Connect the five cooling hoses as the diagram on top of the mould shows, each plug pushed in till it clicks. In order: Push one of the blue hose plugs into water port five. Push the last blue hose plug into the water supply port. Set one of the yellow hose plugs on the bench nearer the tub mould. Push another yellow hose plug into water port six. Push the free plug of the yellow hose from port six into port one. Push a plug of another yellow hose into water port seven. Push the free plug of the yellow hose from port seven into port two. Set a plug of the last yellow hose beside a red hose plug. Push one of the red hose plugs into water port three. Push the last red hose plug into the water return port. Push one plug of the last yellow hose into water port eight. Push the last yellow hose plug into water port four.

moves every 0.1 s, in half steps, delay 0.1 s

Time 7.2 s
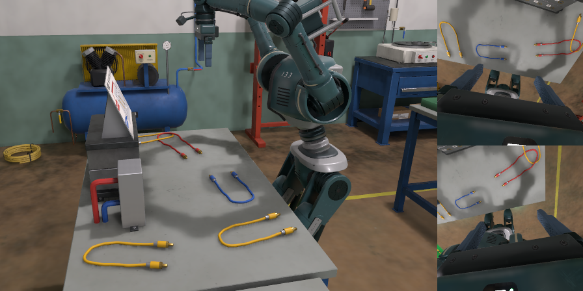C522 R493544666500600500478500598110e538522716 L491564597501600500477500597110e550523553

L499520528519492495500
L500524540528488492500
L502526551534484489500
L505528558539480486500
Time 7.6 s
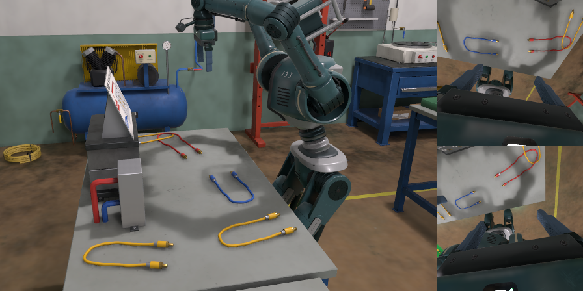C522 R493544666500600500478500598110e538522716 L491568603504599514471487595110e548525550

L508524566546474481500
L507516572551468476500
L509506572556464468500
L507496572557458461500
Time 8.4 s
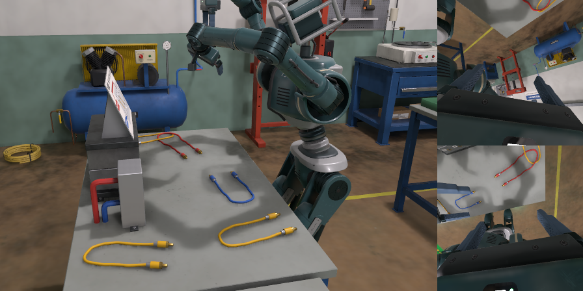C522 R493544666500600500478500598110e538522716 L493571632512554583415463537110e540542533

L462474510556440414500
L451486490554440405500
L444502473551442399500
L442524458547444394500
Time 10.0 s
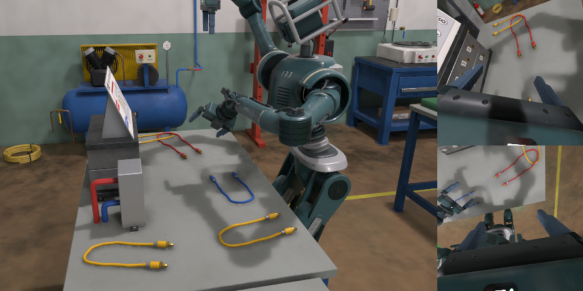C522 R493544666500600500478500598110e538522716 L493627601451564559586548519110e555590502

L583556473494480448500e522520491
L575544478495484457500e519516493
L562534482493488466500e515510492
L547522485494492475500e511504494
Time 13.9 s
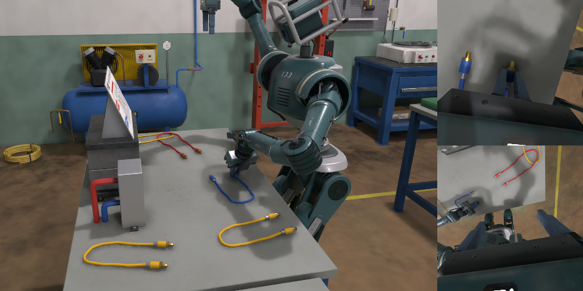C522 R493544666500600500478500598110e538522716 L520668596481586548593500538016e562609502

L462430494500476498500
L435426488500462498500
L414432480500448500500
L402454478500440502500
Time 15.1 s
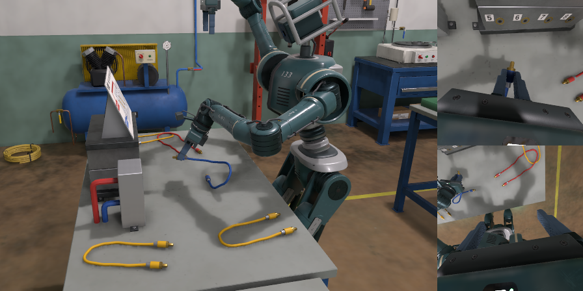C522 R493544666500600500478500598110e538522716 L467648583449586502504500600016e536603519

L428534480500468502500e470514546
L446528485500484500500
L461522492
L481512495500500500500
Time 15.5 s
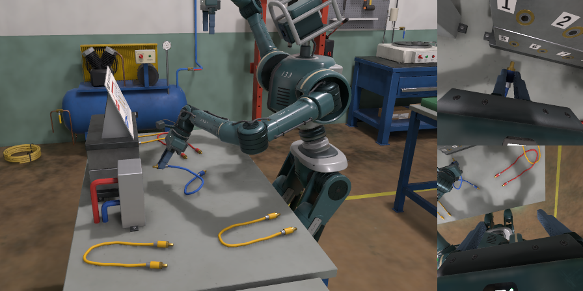C522 R493544666500600500478500598110e538522716 L451655579450586489478500597016e529606529

L494504497
hold
hold
L490504496500500502500
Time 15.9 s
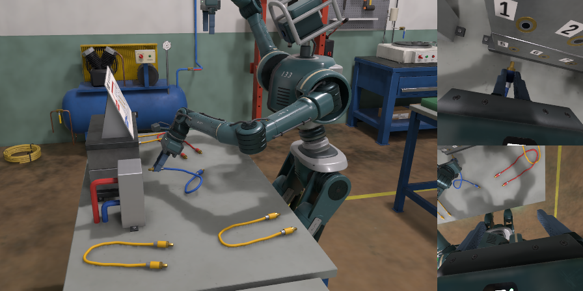C522 R493544666500600500478500598110e538522716 L448656578450586488477500597016e528606531

L481506493499500504500
L479504493
L481502495
L483500495
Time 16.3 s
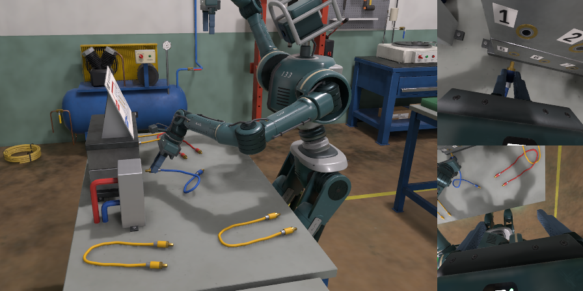C522 R493544666500600500478500598110e538522716 L445657577448585488477500597016e528607532

L485498495
L484498497
L484500497
L486500498
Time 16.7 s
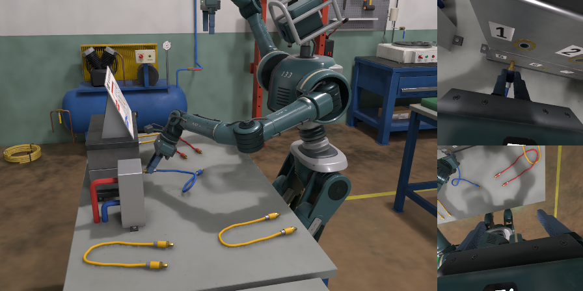C522 R493544666500600500478500598110e538522716 L441657576449585488477500597016e526607533

L486500498
L486500498
hold
hold
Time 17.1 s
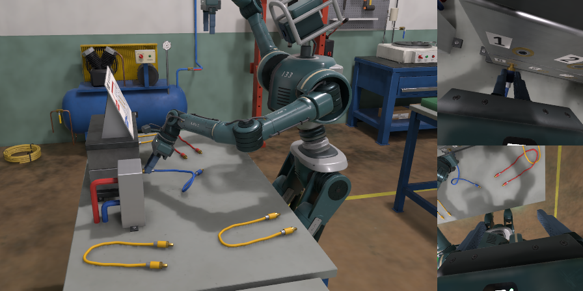C522 R493544666500600500478500598110e538522716 L440657575449585488477500597016e526606535

hold
L486500498
L478500496
L473500494
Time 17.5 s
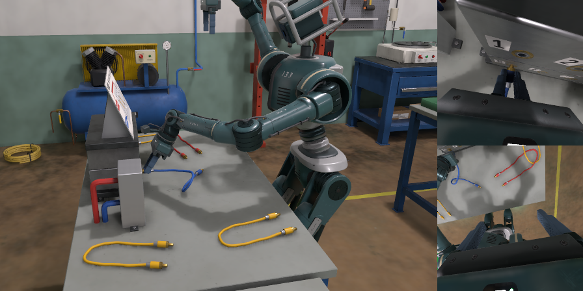C522 R494544666500600500478500598110e538522716 L439657575450586488477500597016e525606535

L469500493
L467502493
L465502492
L473500494
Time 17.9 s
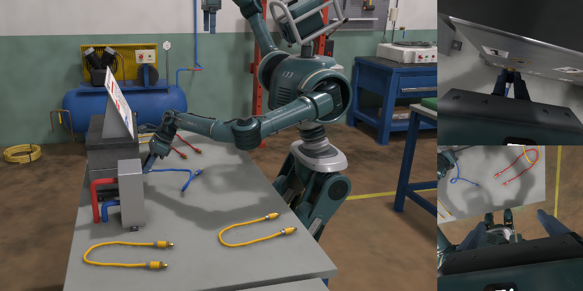C522 R494544666500600500478500598110e538522716 L438657575451587488477500597016e524606537

L475500494
L483500495
L494500499
L502500500e506498487
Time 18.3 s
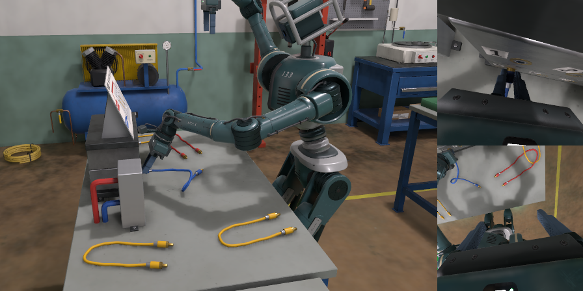C522 R493544666500600500478500598110e538522716 L438657575451586488477500597016e524606537

L508500503
L510500504
hold
hold
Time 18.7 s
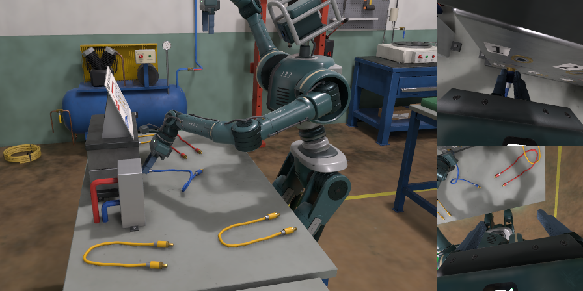C522 R492545666500600500478500598110e538522716 L438657575448585488478500597016e525606535

L498500502
L490500498500500498520
L492500499
L500502500
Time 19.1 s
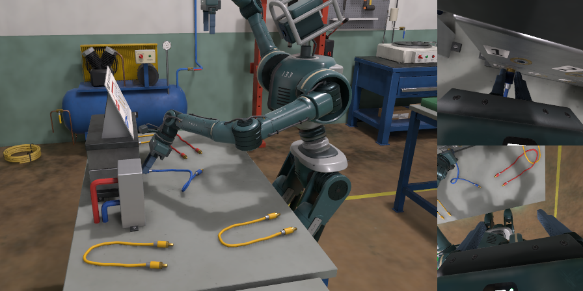C522 R493544666500600500478500598110e538522716 L437657575448585488478500597024e525606536

L508502501
L510498502
L519482505
L529464507500502500500
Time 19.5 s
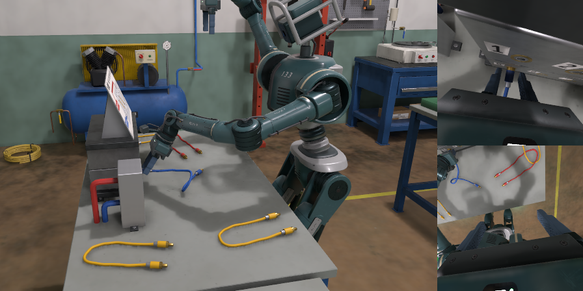C522 R493544666500600500478500598110e538522716 L439657575449585488478500597036e525606535

L537452512500514500500
L538452514500528500500
L535468520500546500500e523480457
L535488524500560498500
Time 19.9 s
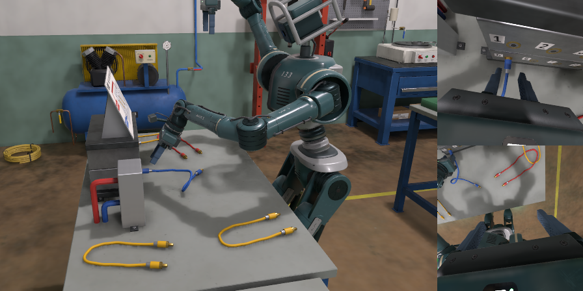C522 R493544666500600500478500598110e538522716 L446647578447585496492500600036e528603529

L536500526498566498500
L538502526498568500500
L538500526500570500500
L539500524500570498500
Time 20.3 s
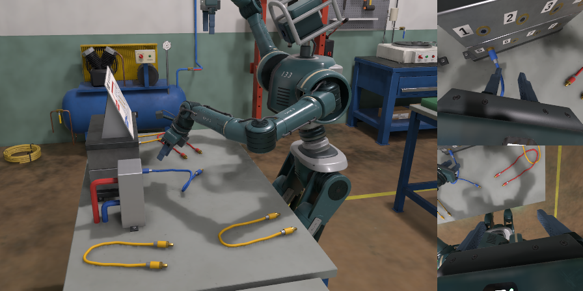C522 R493544666500600500478500598110e538522716 L455646584452585521541500591036e534602521

L541502525498568498500
L541502525498568500500
L543500523498570500500
L543500521498570500500
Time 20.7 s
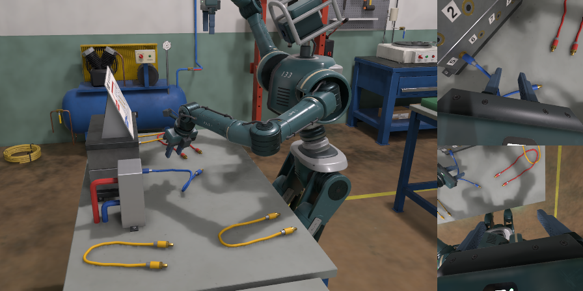C522 R493544666500600500478500598110e538522716 L463646589470586542581500559036e537602518

L543502521498570500500e491496509
L544502519498568500500e486496514
L544500519498568500500
L544500517498570500500
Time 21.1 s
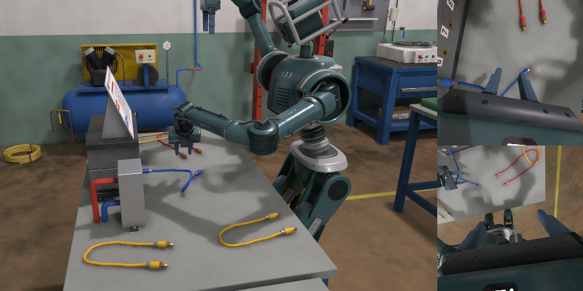C522 R493544666500600500478500598110e538522716 L473646594495586550599499511036e535603519

L542502515498570502500
L540508515498564502500
L533528511498550500500
L521548507500536500500
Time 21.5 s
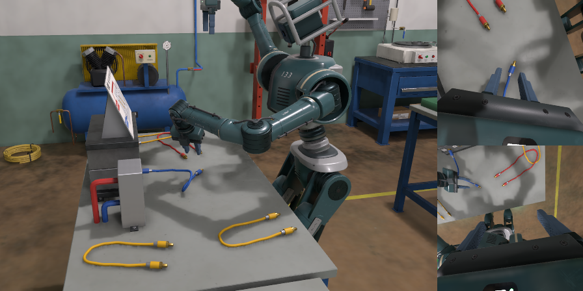C522 R493544666500600500478500598110e538522716 L482648597519587546593500463036e531604525

L512552502500518500500
L504544501500506500500
L500526500
hold
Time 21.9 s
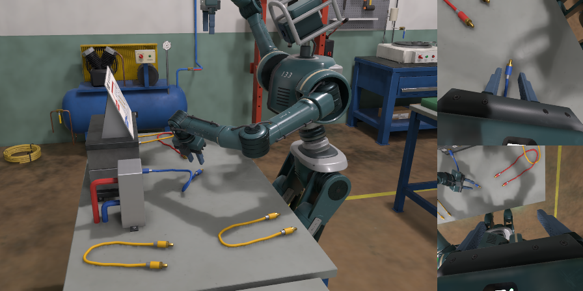C522 R493544666500600500478500598110e538522716 L484658598525587544587500451036e530608528

hold
hold
L503514507e498498502
L506530513502502498500
L508542515
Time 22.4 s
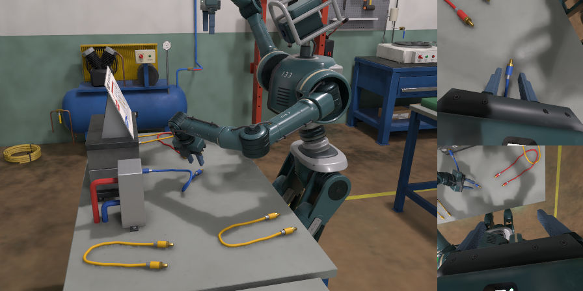C522 R493544666500600500478500598110e538522716 L484659598524587544588500452036e530609528

L506544515502500498500
L503536509
L502526502
L500514500
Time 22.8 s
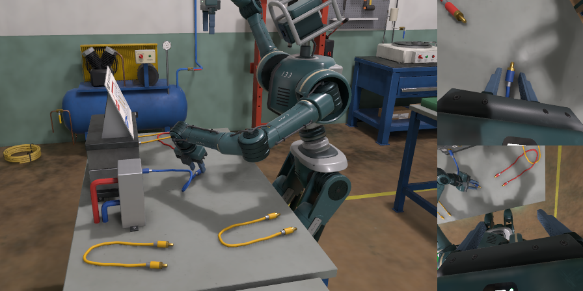C522 R493544666500600500478500598110e538522716 L486668601526586545587499451036e530613531

hold
hold
L500500500500500500472
hold
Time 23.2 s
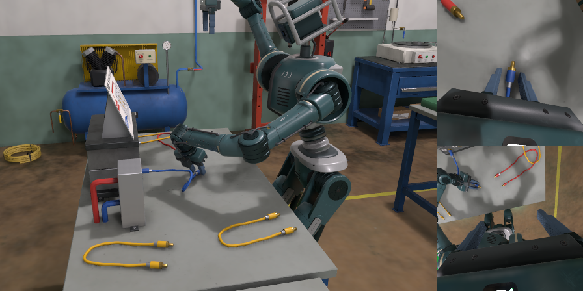C522 R493544666500600500478500598110e538522716 L486670601526586545587499451036e531614531

hold
hold
hold
hold
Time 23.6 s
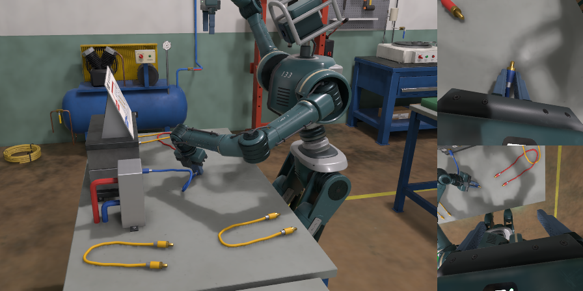C522 R493544666500600500478500598110e538522716 L486670601526586545587499451016e531614531

hold
hold
L500478498
L499454496500496500500
L494432485500484500500
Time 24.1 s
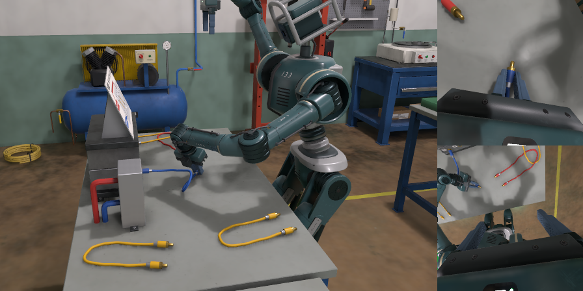C522 R493545666500600500478500598110e538522716 L486668601526586545587499451016e531613531

L491418470502472500500
L487406455502456500500e530456442
L483404443500444500500e539450435
L478416436500438498500
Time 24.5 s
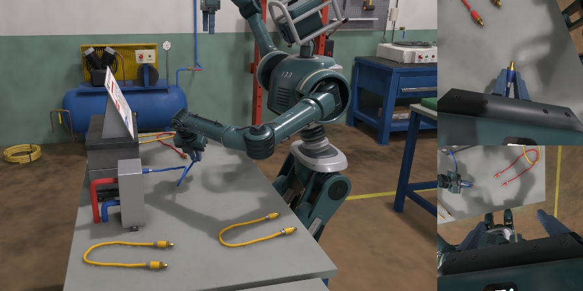C522 R493544666500600500478500598110e538522716 L484651595515586549596500470016e534606522

L477436431502434498500
L475464427500432500500
L478488425500432500500
L477498427500432500500
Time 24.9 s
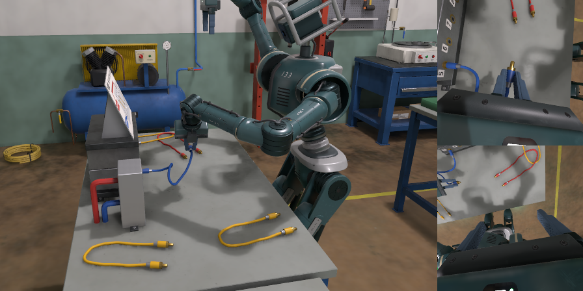C522 R493544666500600500478500598110e538522716 L479637580490586551598500519016e545599510

L478500425500432500500e548484467
L478500424500432500500
L478500422500432500500
L478500422500432500500
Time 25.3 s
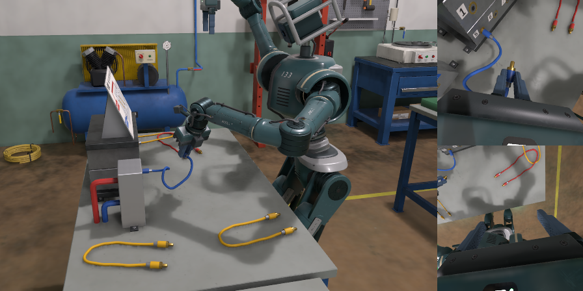C522 R493544666500600500478500598110e538522716 L474637564466586539576500565016e556596502

L480502422500432500500
L480516422502432500500
L482534420502432498500
L484554421500432498500
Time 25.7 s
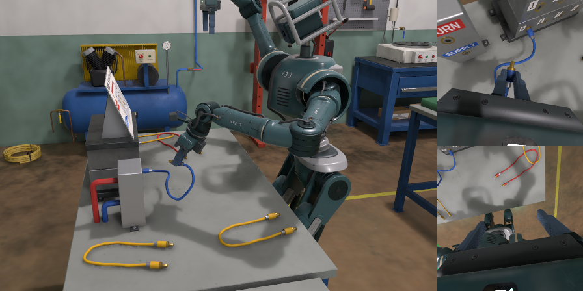C522 R493544666500600500478500598110e538522716 L469638546451585518534500594016e561596500

L482566422500434500500
L474566435500446500500e482518511
L468558448500460500500
L465542468500476500500
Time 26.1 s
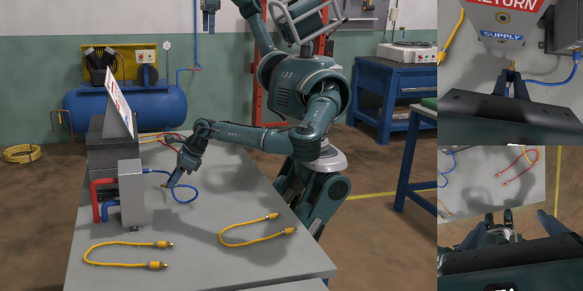C522 R493544666500600500478500598110e538522716 L465651530449586494488500599016e560600501

L466526484
L479510495
hold
L500500500
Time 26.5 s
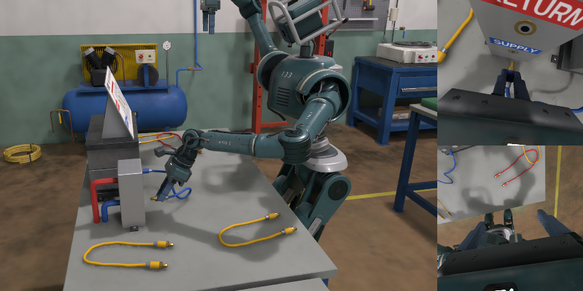C522 R493545666500600500478500598110e538522716 L458657525450586489477500597016e555603504

hold
hold
hold
hold
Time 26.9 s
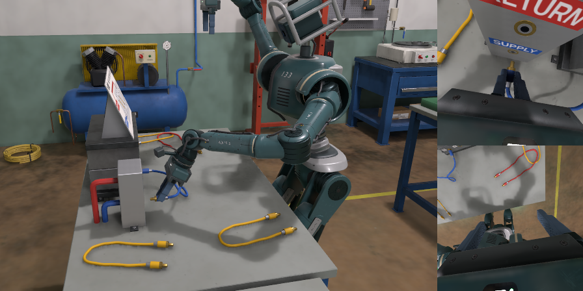C522 R493544666500600500478500598110e538522716 L458657525450586489478500597016e555603504

L493498495500500502500
L484498489
L481498491
L483498495
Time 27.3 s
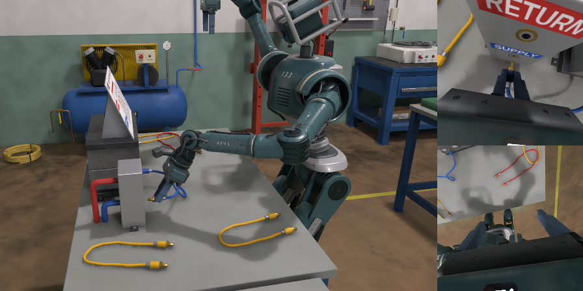C522 R493544666500600500478500598110e538522716 L456657524449585489478499597016e554603504

L484498497
L486498498
L486498496
L484498497
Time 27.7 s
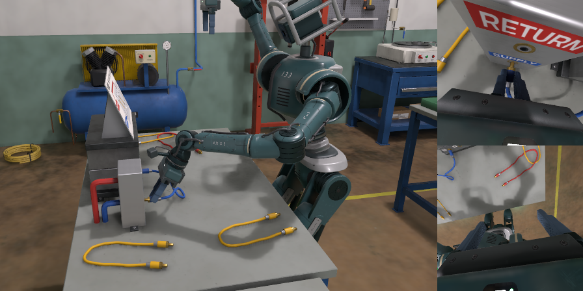C522 R493544666500600500478500598110e538522716 L453657523449585489478499597016e552603506

L481500495
L477500494
L477500494
L471500493
